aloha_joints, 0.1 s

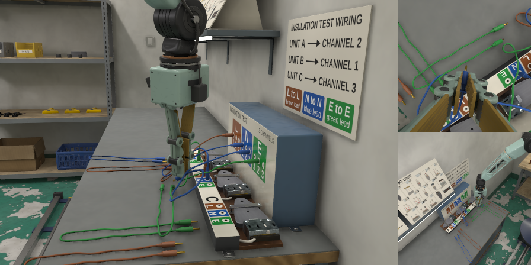R joints -37 46 96 6 35 74, 690 532 122, 1 8 -100, 66 74 7, 10. Torso joints 157. Base. Camera 618 -262 404, 14 96 -24, 99 -14 1
[-0.654, 0.809, 1.667, 0.107, 0.608, 1.295, 0.06, 0.157, 0.000, 0.000, 0.000]

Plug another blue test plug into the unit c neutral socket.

[-0.716, 0.779, 1.712, -0.210, 0.572, 1.556, 0.03, 0.157, 0.000, 0.000, 0.000]
